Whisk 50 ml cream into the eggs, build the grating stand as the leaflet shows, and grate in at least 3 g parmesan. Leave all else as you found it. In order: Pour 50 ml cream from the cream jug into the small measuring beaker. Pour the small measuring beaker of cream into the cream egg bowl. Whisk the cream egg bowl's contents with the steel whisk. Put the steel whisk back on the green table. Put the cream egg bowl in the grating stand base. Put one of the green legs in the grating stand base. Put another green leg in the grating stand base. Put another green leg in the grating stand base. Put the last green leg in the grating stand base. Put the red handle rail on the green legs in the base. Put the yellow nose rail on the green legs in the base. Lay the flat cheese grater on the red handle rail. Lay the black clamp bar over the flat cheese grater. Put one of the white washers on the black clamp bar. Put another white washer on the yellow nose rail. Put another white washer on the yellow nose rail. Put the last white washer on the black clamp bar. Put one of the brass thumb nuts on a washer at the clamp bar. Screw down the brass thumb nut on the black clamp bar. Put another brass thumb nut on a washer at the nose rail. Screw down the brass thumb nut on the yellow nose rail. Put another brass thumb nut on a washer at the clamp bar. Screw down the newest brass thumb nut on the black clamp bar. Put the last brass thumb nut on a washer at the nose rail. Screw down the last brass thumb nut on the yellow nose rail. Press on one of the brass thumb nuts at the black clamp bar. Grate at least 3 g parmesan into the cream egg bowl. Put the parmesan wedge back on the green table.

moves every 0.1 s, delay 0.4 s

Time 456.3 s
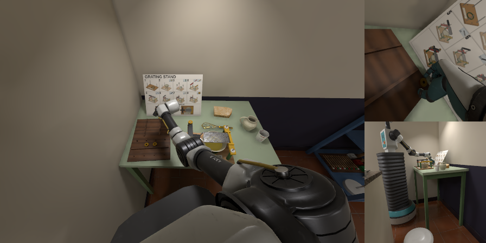C549 R471667402500600500452500588023t515521624i515573625m507544574r490540566l478539560e509610306 E474549

hold
Rt500504500i500495500
Rt500503500i500495500
Rt500503500
Rt500503500i500495500
Rt500503500i500495500
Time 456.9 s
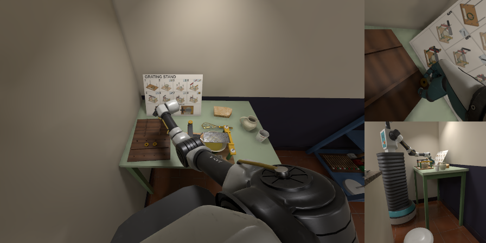C549 R471667402500600500452500588018t515524624i515570625m507544574r490540566l478539560e509610306 E474549

Rt500503500i500495500
Rt501500500i500499500
Rt501505499i501495498m500500499r500500499l501500499
Rt501509498i502491497m500500497r500500497l501500497
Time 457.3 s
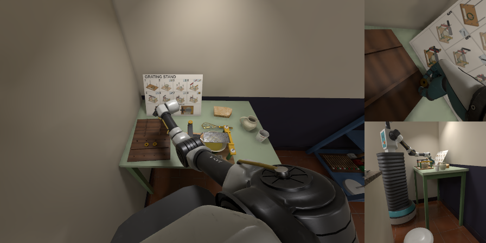C549 R471667402500600500452500588013t515527624i515565625m507544574r490540566l478539560e509610306 E474549

Rt501511497i502489497
Ri501491497m500500497r500500497
Rt500511497i501490497m500500497r500500497l500500498
Rm500500497l500500498
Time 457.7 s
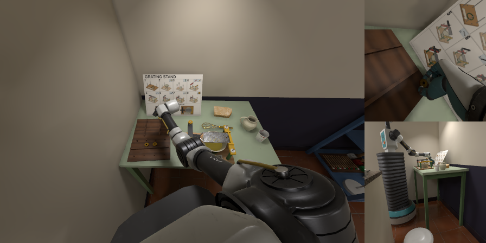C549 R471667402500600500452500588011t515527624i515563625m507544574r490540565l479539559e509610306 E474549

Rm500500497r500500497l500500498
Rm500500497r500500497l501501498
hold
R500491498m500500497r500501498l500501498
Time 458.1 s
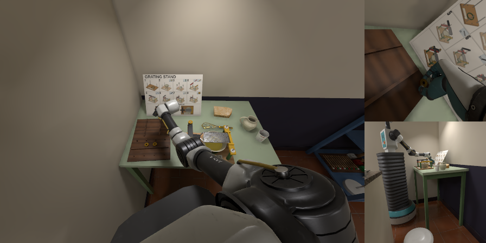C549 R471667402500600500452500588010t515528624i515562625m507544569r490540561l479540556e509610306 E474549

R500481498
R507471495500501500500t501511497m500500497r499501498l500501498
R517466491
R531465484500502501500
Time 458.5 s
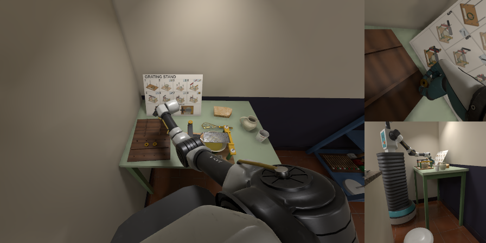C549 R471667402500600500452500588010t515528624i515562625m507544566r490540559l479540554e509610306 E474549

R541466480500503501500m500501499r500502499l500500499
R547468476
R548469476499503500500
R549470475
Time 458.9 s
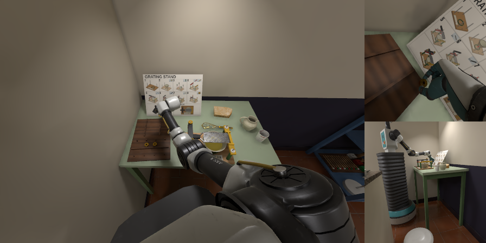C549 R475657400500600501453500588010t515529624i515563625m507544563r490541556l479542551e513615302 E474549

R549472475499503500500
R550473475
R550473475499503500500
R551472475499503500500
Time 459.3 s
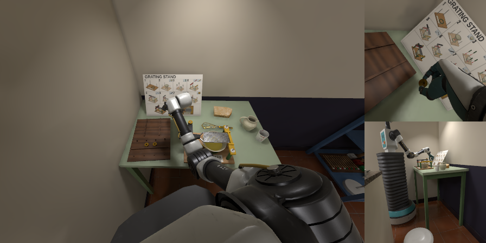C549 R490647393499600501456499590010t515529624i515563625m507545562r490543556l478541551e522621298 E474549

R550473475499504501500
R537480481
R519488489
hold
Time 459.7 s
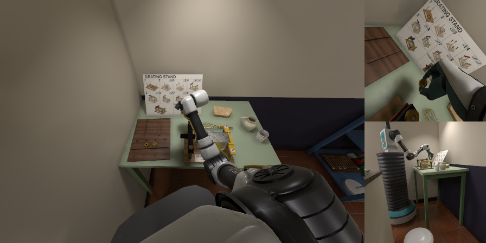C549 R508637384499600501459499591010t515529624i515563625m507545562r490543556l478541551e540625295 E474549

R498498500
hold
hold
hold
